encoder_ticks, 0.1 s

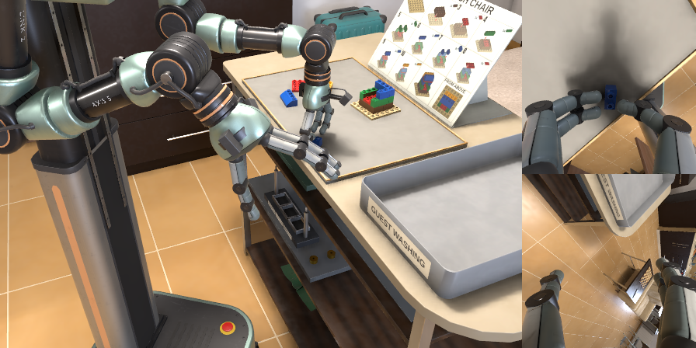R joints -23 1 139 0 -76 -4, 419 -241 243, 63 -1 -77, 77 9 63, 126, tips 0 -75 146, 12 74 147, -12 74 147. L joints -8 2 97 2 -89 75, 373 246 32, 0 0 -100, -25 -97 0, 19, tips 0 19 129, 12 -17 130, -12 -17 131. Torso joints 933. Base. Camera 551 -833 712, -23 78 -59, 96 26 -3
1784,2063,3626,2051,1182,2003,126,0,-75,146,12,74,147,-12,74,147,1962,2065,3149,2065,1032,2907,19,0,19,129,12,-17,130,-12,-17,131,933,0,0,2048

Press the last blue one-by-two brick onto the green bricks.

1784,2063,3626,2051,1182,2003,126,0,-75,146,12,74,147,-12,74,147,1962,2064,3137,2064,1045,2906,19,0,19,129,12,-17,130,-12,-17,130,933,0,0,2048
